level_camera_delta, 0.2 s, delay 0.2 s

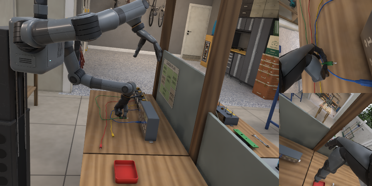R 63 194 1230, 0 100 0, 100 0 -5, 96, tips 17 -13 122, 29 106 123, 6 107 125, -18 107 121. L -33 664 1481, 12 86 -50, 61 -46 -64, 0, tips 16 -34 107, 25 -55 108, 6 -45 63, -13 -42 57. Base. Camera 705, 4 30 95, 99 -13 0

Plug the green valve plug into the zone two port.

R500500500500500500500t500500500 L539502504500501500501t503487494i499511493m500500501r500500500 B500500500
